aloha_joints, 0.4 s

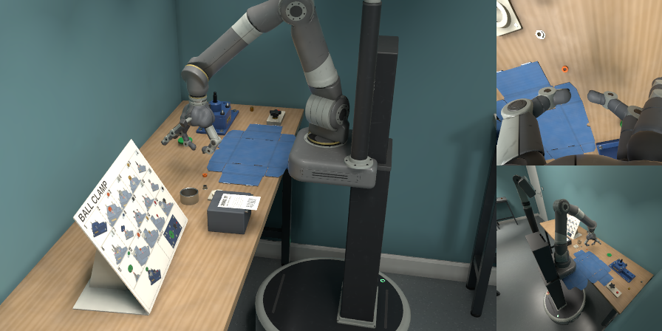R joints -59 17 -52 123 3 54 -1, 483 90 83, 3 -1 -100, 96 -29 3, 27, tips 0 -26 158, 30 124 157, 0 24 160, -30 125 157. Torso joints 667. Base. Camera -110 1823 953, 21 -87 -45, -97 -23 -1
[-1.027, 0.300, -0.901, 2.141, 0.059, 0.939, -0.013, 0.17, 0.000, -0.026, 0.158, 0.030, 0.124, 0.157, 0.000, 0.024, 0.160, -0.030, 0.125, 0.157, 0.667, 0.000, 0.000, 0.000]

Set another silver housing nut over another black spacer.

[-1.169, 0.276, -0.830, 2.162, 0.026, 0.942, -0.069, 0.18, 0.000, -0.026, 0.158, 0.030, 0.124, 0.157, 0.000, 0.024, 0.160, -0.030, 0.126, 0.157, 0.666, 0.000, 0.000, 0.000]
